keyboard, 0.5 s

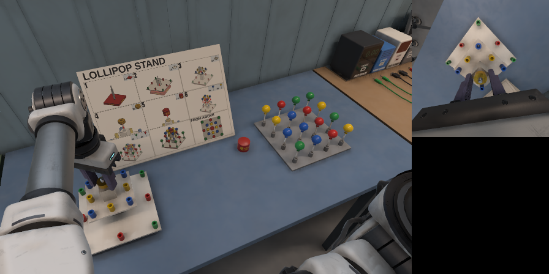R -240 484 331, 0 100 0, -97 0 24, 36. Base. Camera 636, -1 72 70, 100 2 0

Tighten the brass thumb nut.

> x20
